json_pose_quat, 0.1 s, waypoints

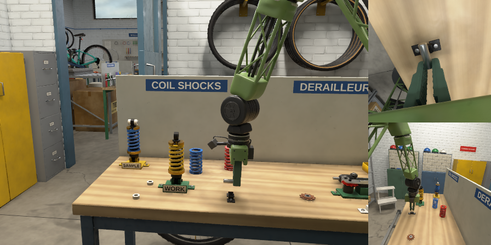R 618 80 42, 0 0 -100, 67 -74 0, 11. Base. Camera 86 773 429, 73 -65 -21, -67 -75 0
{"arm": {"position": [0.618, 0.080, 0.042], "rotation": [0.002, -0.934, -0.358, -0.002], "gripper": 0.011}, "base": [0.000, 0.000, 0.000]}

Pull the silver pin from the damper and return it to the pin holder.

{"arm": {"position": [0.614, 0.078, 0.025], "gripper": 0.006}}
